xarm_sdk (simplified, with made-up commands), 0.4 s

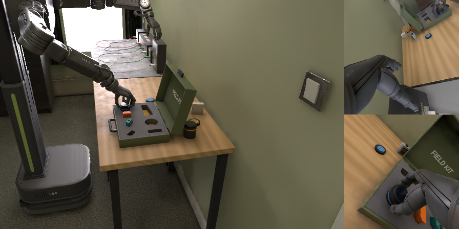R 441 -409 860, 0 1 -100, 100 0 0, 47, tips 13 10 104, 20 70 105, 6 70 105, -8 35 48, -18 34 43. L 686 133 1049, 0 0 -100, -39 92 0, 81, tips 13 10 103, 18 -89 104, 3 -90 105, -11 -90 102, -24 -88 86. Base. Camera 324 -1604 1485, 25 84 -49, 96 -26 4
right.set_servo_cartesian([440.8, -409.0, 860.5, 179.8, -0.7, 90.0])
right.set_gripper_position(493)
right.move_thumb(12.5, 10.2, 104.4)
right.move_index(20.2, 69.6, 105.4)
right.move_middle(5.6, 69.6, 105.2)
right.move_ring(-8.1, 34.5, 47.7)
right.move_little(-17.9, 34.2, 43.3)
left.set_servo_cartesian([685.8, 132.8, 1049.2, 179.9, -0.2, -157.3])
left.set_gripper_position(850)
left.move_thumb(12.6, 10.4, 103.3)
left.move_index(17.7, -89.0, 104.3)
left.move_middle(3.3, -89.5, 105.2)
left.move_ring(-10.5, -90.1, 102.1)
left.move_little(-23.7, -87.9, 85.7)
base.move(0.0, 0.0, 0.0)

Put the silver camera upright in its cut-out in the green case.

right.set_servo_cartesian([459.4, -396.8, 902.0, 179.5, 3.7, 91.7])
right.set_gripper_position(618)
right.move_thumb(12.5, 3.1, 104.4)
right.move_index(20.2, 74.8, 105.4)
right.move_middle(5.6, 74.8, 105.1)
right.move_ring(-8.1, 34.0, 50.2)
right.move_little(-18.0, 33.1, 47.6)
left.set_servo_cartesian([685.5, 132.6, 1049.4, 180.0, -0.2, -157.3])
base.move(0.0, -0.1, 0.0)
